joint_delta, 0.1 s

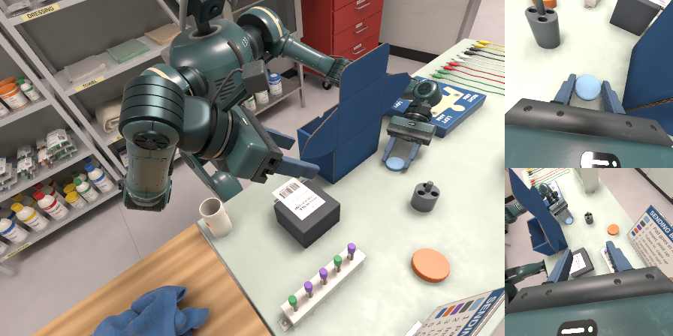R joints 80 45 -25 75 -86 104 -30, 543 -295 1137, 36 64 -68, 87 -49 0, 62. L joints 56 19 -37 53 96 -81 104, 596 79 818, -1 -84 -54, -100 1 1, 47. Torso joints 293. Base. Camera 723 -526 1414, -56 45 -70, 75 63 -20

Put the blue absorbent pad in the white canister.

R502499500498500501500500 L530530408499584540493498 T499 B500500500
